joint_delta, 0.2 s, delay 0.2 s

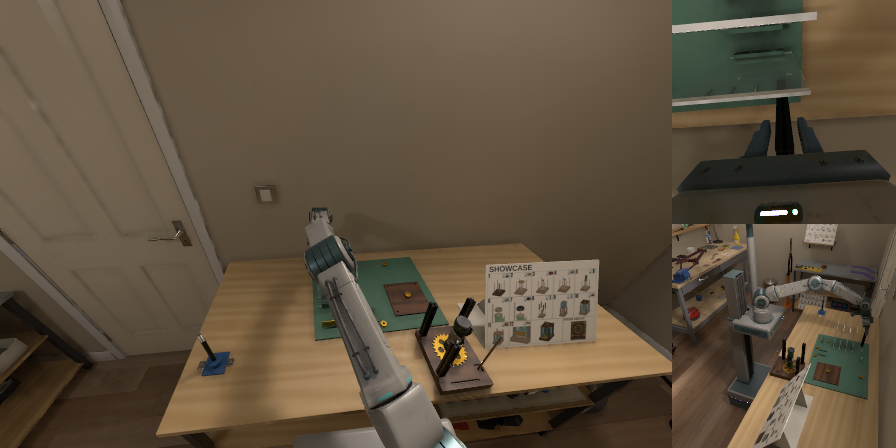R joints -23 67 -29 49 30 54 -3, 803 146 148, 28 2 -96, -4 100 1, 38. Torso joints 600. Base. Camera 12 142 811, 83 -7 -55, -9 -100 0

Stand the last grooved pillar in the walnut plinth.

R501499502502500499494471 B500500500
